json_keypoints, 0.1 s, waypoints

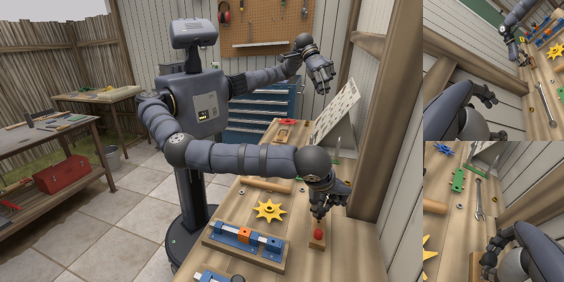R 657 -43 70, 0 1 -100, 5 100 1, 23, tips 16 25 125, 24 63 125, 6 64 126, -10 40 59, -21 40 54. L 462 280 302, 38 5 -92, -66 72 -23, 47, tips 15 -16 124, 24 -78 126, 7 -78 125, -10 -40 66, -21 -39 59. Base. Camera 850 -530 508, -73 54 -42, 62 78 -8
{"right": {"points": [657.6, -44.1, 190.5, 656.3, -65.0, 70.4, 658.3, -21.9, 70.6], "thumb": [15.6, 25.4, 124.5], "index": [23.9, 63.3, 125.0], "middle": [6.5, 63.7, 125.8], "ring": [-9.7, 40.1, 59.4], "little": [-21.2, 39.7, 53.9]}, "left": {"points": [416.5, 273.6, 412.8, 440.0, 304.2, 294.3, 484.4, 256.2, 309.8], "thumb": [15.0, -15.8, 124.5], "index": [23.6, -77.8, 125.6], "middle": [6.8, -78.2, 125.1], "ring": [-9.7, -40.4, 66.2], "little": [-21.1, -39.3, 59.2]}, "base": [0.0, 0.0, 0.000]}

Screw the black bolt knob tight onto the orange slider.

{"right": {"points": [655.1, -45.4, 207.7, 655.1, -59.0, 87.6, 656.5, -30.9, 87.7], "thumb": [15.9, 37.9, 121.9], "index": [23.2, 59.1, 123.8], "middle": [6.1, 57.1, 123.2], "ring": [-9.8, 40.7, 58.2], "little": [-20.9, 39.6, 53.2]}, "left": {"points": [416.2, 273.3, 413.0, 439.2, 304.4, 294.5, 484.0, 255.9, 309.8], "thumb": [15.5, -15.0, 124.0], "index": [23.5, -77.8, 125.2], "ring": [-9.8, -40.3, 65.5], "little": [-20.9, -39.4, 59.3]}, "base": [0.0, 0.0, -0.001]}
